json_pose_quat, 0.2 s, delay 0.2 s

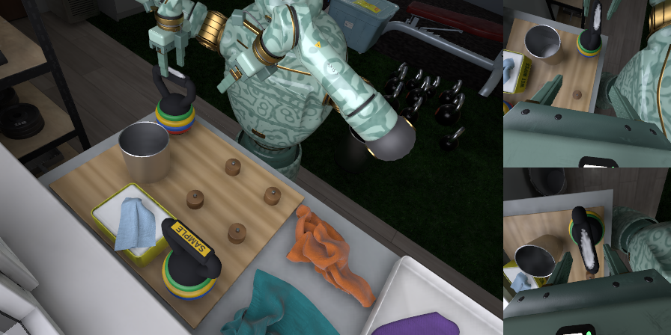R 359 -225 253, -1 0 -100, -100 -1 1, 58. L 386 -3 335, -7 -52 -85, -99 12 0, 87. Base. Camera 941 296 782, -59 -22 -77, -51 85 15
{"right": {"position": [0.359, -0.225, 0.253], "rotation": [0.003, 0.710, -0.704, -0.001], "gripper": 0.058}, "left": {"position": [0.386, -0.003, 0.335], "rotation": [0.207, 0.638, -0.720, 0.181], "gripper": 0.087}, "base": [0.000, 0.000, 0.000]}

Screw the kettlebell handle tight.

{"right": {"position": [0.358, -0.226, 0.214], "rotation": [0.003, 0.710, -0.704, -0.002], "gripper": 0.018}, "left": {"rotation": [0.207, 0.637, -0.720, 0.180]}}
